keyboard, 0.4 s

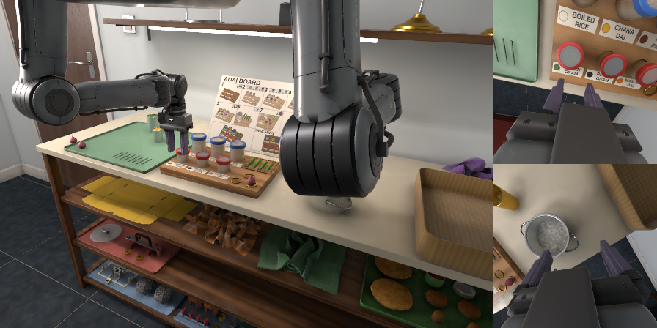R 284 331 675, 25 94 23, 66 0 -75, 94. L -213 396 922, 1 100 0, 93 -1 -37, 42. Base. Camera 1289, 1 43 90, 100 -3 0

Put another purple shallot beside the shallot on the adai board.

L> a102 w45
